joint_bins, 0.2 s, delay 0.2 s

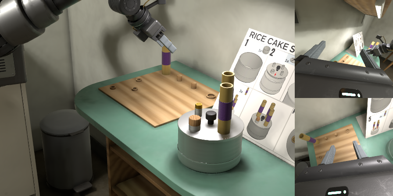R joints 120 18 -113 123 -68 -25 5, 567 -114 211, 66 9 -75, 14 -99 1, 56. L joints 54 56 -27 137 -44 -25 -82, 539 192 361, 75 -65 -7, -66 -75 -3, 110. Torso joints 693. Camera 55 -1461 734, 28 85 -44, 95 -32 -1

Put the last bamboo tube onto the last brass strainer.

117 109 131 106 134 127 114 129 128 128 128 128 128 128 128 255 128
